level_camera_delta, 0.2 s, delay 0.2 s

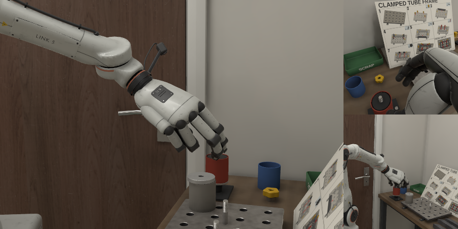R 75 257 1007, 46 83 32, 57 0 -82, 68, tips 21 22 177, 34 111 179, 9 111 178, -14 57 94, -31 56 84. Camera 388, 0 18 98, 100 1 0

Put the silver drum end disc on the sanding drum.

R491479451484478519501t500500500i500500500m500500500r500500500l500500500
